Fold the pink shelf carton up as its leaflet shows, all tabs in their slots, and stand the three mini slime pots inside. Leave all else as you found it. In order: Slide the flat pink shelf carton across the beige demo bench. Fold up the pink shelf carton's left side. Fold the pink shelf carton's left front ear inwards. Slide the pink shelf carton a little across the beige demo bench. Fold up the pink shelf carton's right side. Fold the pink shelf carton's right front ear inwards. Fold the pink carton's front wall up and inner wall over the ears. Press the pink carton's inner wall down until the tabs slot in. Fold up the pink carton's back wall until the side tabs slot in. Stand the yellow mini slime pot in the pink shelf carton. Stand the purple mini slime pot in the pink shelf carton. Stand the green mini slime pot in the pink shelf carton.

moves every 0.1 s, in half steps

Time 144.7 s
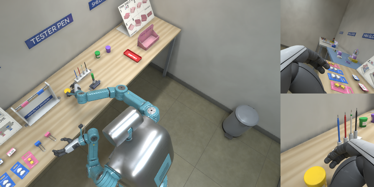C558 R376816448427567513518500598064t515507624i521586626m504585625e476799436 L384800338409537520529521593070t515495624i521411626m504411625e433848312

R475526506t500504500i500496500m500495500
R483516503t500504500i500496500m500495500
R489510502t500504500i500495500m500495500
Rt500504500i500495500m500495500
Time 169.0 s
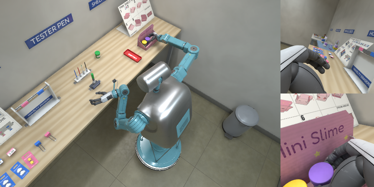C558 R533819603426567505507500600038t515517624i521572625m504570625e620781526 L428800427411537526535521591070t515495624i521411626m504411625e476848397

Rt500502500i500499500m500499500
Rt500499500i500501500m500501500
Rt500499500i500501500m500502500
Rt500498500i500502500m500502500
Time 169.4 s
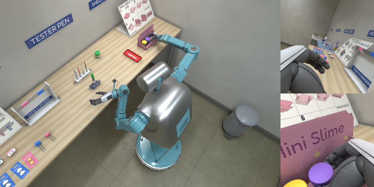C558 R533819603426567505507500600042t515515625i521573625m504572625e620781526 L428800427411537526535521591070t515495624i521411626m504411625e476848397

Rt500498500i500503500m500503500
Rt500494500i500508500m500509500
Rt500496500m500509500
Rt500498500i500505500
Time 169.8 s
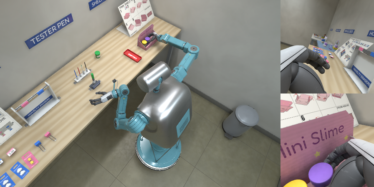C558 R533819603426567505507500600055t515511625i521581625m504581625e620781526 L428800427411537526535521591070t515495624i521411626m504411625e476848397

hold
hold
R500498500
R500490500
R500476500
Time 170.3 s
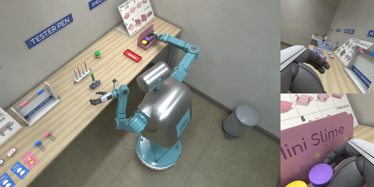C558 R533818603426567505507500600056t515511625i521582625m504582625e620781526 L428800427411537526535521591070t515495624i521411626m504411625e476848397

R502466498
R507460493
R516456486
R530452476e531472473
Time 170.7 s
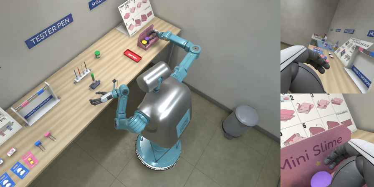C558 R535809601426567505507500600056t515511625i521582625m504582625e622778525 L428800427411537526535521591070t515495624i521411626m504411625e476848397

R537452470
R535460471
R524472479
R512488490
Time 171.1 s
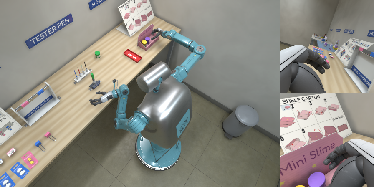C558 R542802596426567505507500600056t515511625i521582625m504582625e628772518 L428800427411537526535521591070t515495624i521411626m504411625e475848398

hold
hold
hold
R487492482500498500500t500496500i500504500m500504500
R470484459t500491500i500510500m500510500
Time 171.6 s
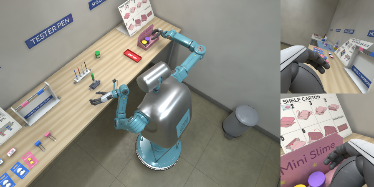C558 R541801595426567505506500600057t515510625i521583625m504583625e628771518 L428800427411537526535521591070t515495624i521411626m504411625e475848398

R453478438500496500500t500489500i500512500m500511500
R442480430500494500500i500508500
R435482427500494500500
R429486428500494500500
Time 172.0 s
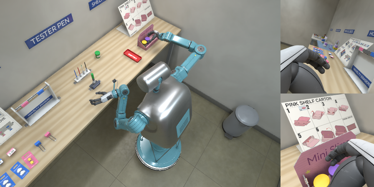C558 R530797581426567503503500600079t515500625i521594626m504594625e628771518 L428800427411537526535521591070t515495624i521411626m504411625e475848398

R422492433500494500500
R415498438500494500500
R412502443500494500500
R409506449500494500500
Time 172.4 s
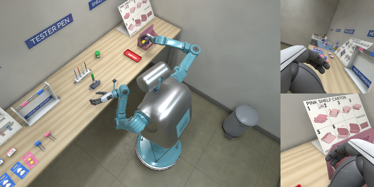C558 R513796567426567500499500600080t515499625i521594626m504594625e618781527 L428800427411537526535521591070t515495624i521411626m504411625e475848398

R406510454500492500500e405572549
R403512460
R402512466500494500500
R401514472500494500500
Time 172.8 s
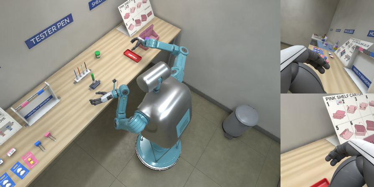C558 R493798558426567497495500600080t515499625i521594626m504594625e597795536 L428800427411537526535521591070t515495624i521411626m504411625e475848398

R398516478500494500500
R398516481500494500500
R397514487e399518500
R396512491500496502500
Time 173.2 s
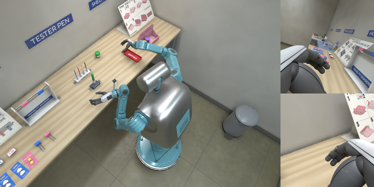C558 R471801554427568493491500600080t515499625i521594626m504594625e575802538 L428800427411537526535521591070t515495624i521411626m504411625e475848398

R395512495500496502500
R397512500500496500500
R398510502500496500500
R402506506502496502500
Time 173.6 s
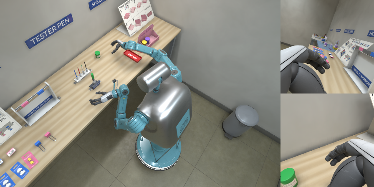C558 R450804554427568491488500599080t515499625i521594626m504594625e554803534 L428800427411537526535521591070t515495624i521411626m504411625e475848398

R416504507502496502500e429484476
R434502508
R465500506
R487502504
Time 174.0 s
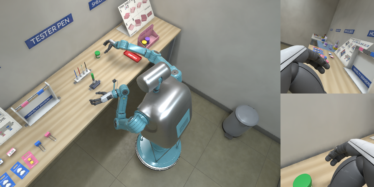C558 R435804554427567490486500599080t515499625i521594626m504594625e542800529 L428800427411537526535521591070t515495624i521411626m504411625e476848397

hold
hold
hold
R494506499t500504500i500496500m500495500
R486514498
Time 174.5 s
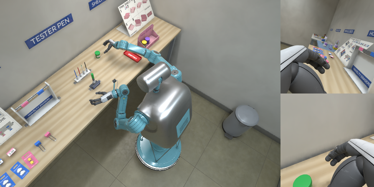C558 R435805555426567490486500599078t515500625i521593626m504593625e542801529 L428800427411537526535521591070t515495624i521411626m504411625e476848397

R470528497t500504500i500496500m500495500
R460538498t500504500i500496500m500495500
R454542495t500504500i500496500m500495500
R457542493500500500500t500504500i500496500m500495500
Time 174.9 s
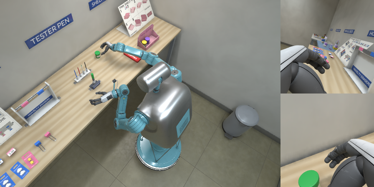C558 R427812554426567490486500599066t515505625i521588626m504586625e536802525 L428800427411537526535521591070t515495624i521411626m504411625e475848397

R461538494t500504500i500496500m500495500
R466534497t500504500i500496500m500495500
R474524496t500504500i500495500m500495500
R480518497t500504500i500495500m500495500
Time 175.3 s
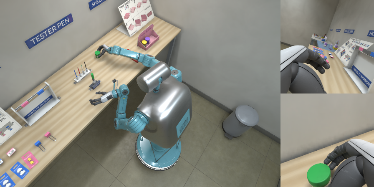C558 R420819553427567489486500599056t515510625i521583626m504580626e530803520 L428800427411537526535521591070t515495624i521411626m504411625e476848397

Rt500504500i500495500m500495500
R496504499t500504500i500495500m500495500
Rt500504500i500495500m500495500
Rt500504500i500495500m500495500
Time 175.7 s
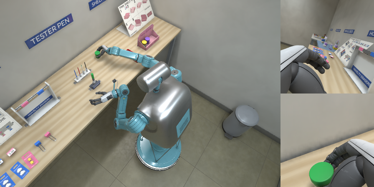C558 R419820553426567490486500599045t515514625i521576626m504574626e528803519 L428800427411537526535521591070t515495624i521411626m504411625e476848397

Rt500505500i500494500m500495500
Rt500501500i500494500m500499500
Ri500499500m500499500
Rt500507499i500497499m500498499
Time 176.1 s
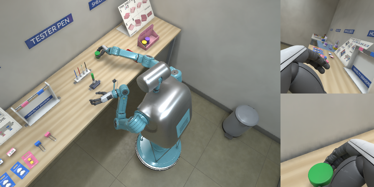C558 R419820553426567490486500599041t515515625i521572626m504571626e528803519 L428800427411537526535521591070t515495624i521411626m504411625e476848397

Rt501512498i500495498m500496498
Rt501515497i500492498m500495498
Rt501514498
Rt501514498i499491499m500494499
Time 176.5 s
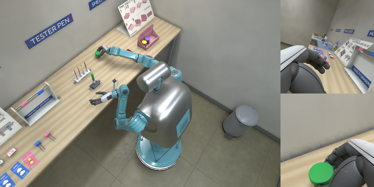C558 R419820553426567490486500599039t515517624i521572625m504571625e528803519 L428800427411537526535521591070t515495624i521411626m504411625e476848397

hold
hold
hold
R500488500
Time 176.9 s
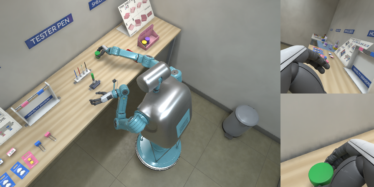C558 R419820553426567490486500599038t515517624i521571626m504570625e528803519 L428800427411537526535521591070t515495624i521411626m504411625e475848397

R500476500
R499462496
R500458490
R504460476500504500500e501484506
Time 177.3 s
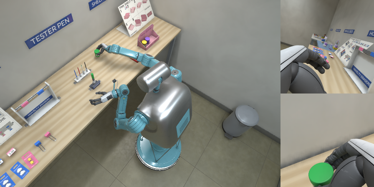C558 R419812551426567490486500599038t515517624i521571626m504570625e528800519 L428800427411537526535521591070t515495624i521411626m504411625e475848397

R510468461500508500500
R522480451500510500500
R537484449500512500500
R553486460500512500500
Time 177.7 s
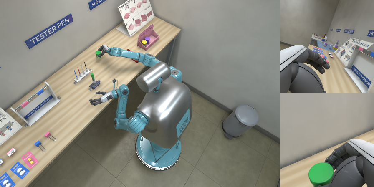C558 R425808542426567496494499600038t515517624i521571626m504570625e530801521 L428800427411537526535521591070t515495624i521411626m504411625e475848398

R563484472500512500500
R571486485498512500500e542508527
R574486496498510500500
R574486506498508498500t500514498i500492498
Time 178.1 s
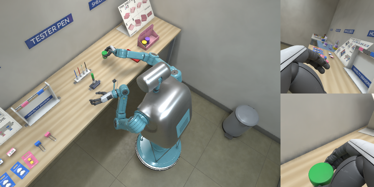C558 R439805539425566502502500600038t515517624i521571626m504570625e538804526 L428800427411537526535521591070t515495624i521411626m504411625e475848398

R573486510500508498500
R573486514500508500500
R574486518500508500500
R573488522498506498500e557494523
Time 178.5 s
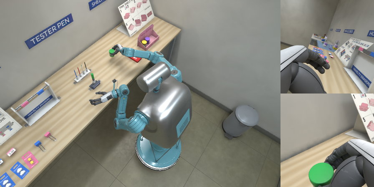C558 R455802543426567506508500600039t514517624i521571625m504570625e549805531 L428800427411537526535521591070t515495624i521411626m504411625e475848397

R571488524500506498500e559492524
R571488526500506500500e560494520
R571488526500506500500e558496515
R571488528498506500500e561492514
